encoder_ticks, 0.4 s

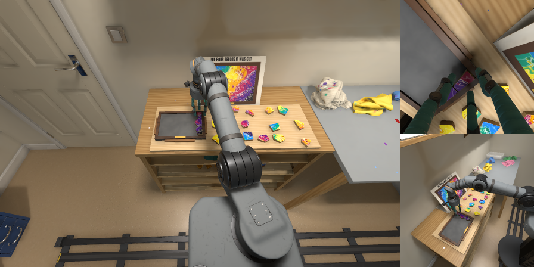R joints -20 8 70 46 -21 76 79, 702 152 64, -1 -1 -100, 100 2 -1, 52. Torso joints 810. Base. Camera 13 167 814, 58 -2 -82, -3 -100 0
1825,2141,2846,2574,1804,2908,2951,52,810,0,0,2048

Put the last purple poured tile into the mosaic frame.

1812,2193,2709,2814,1844,2787,2844,52,810,0,0,2048
